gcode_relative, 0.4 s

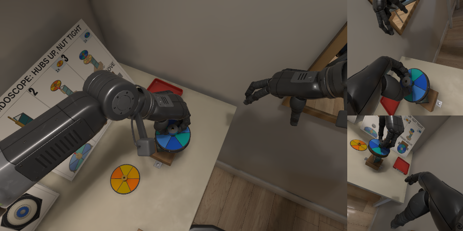R 414 -267 245, 0 0 -100, 83 56 0, 96, tips 15 -12 123, 23 106 124, 6 106 125, -10 41 66, -22 39 60. L 475 -31 206, 0 1 -100, -7 100 1, 18, tips 15 -31 124, 24 -64 125, 6 -63 125, -9 -40 59, -21 -40 53. Base. Camera 256 49 691, 46 -18 -87, -37 -93 -1

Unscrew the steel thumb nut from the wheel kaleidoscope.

T2 G91 G1 X-0.7 Y0.4 Z-0.1 A0.0 B-0.5 C30.7 S3.3
T2 M100 (ring) -1.0 -1.0 -1.4
T2 M100 (little) -0.5 -1.6 -2.4
